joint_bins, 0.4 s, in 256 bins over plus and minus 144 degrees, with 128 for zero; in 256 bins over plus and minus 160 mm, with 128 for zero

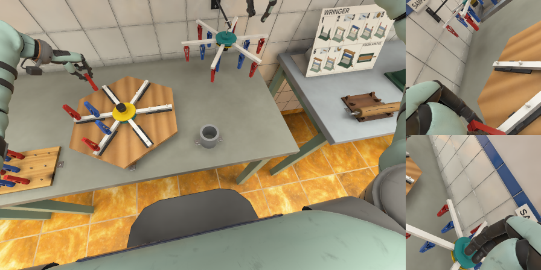R joints 78 69 -47 85 117 -86 24, 581 -265 352, 0 0 -100, 82 57 0, 26, tips 13 20 105, 18 59 105, 3 59 105. L joints 59 42 -18 52 105 -93 -23, 635 299 170, 1 -3 -100, -58 81 -3, 0, tips 13 -31 105, 13 -50 106, 5 -38 53. Torso joints 278. Base. Camera 108 -13 587, 46 -11 -88, -19 -98 2

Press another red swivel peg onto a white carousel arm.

128 128 128 128 128 128 128 82 128 128 128 128 128 128 128 128 128 134 123 127 116 127 128 120 0 128 128 128 128 128 128 128 128 128 128 128 128 128
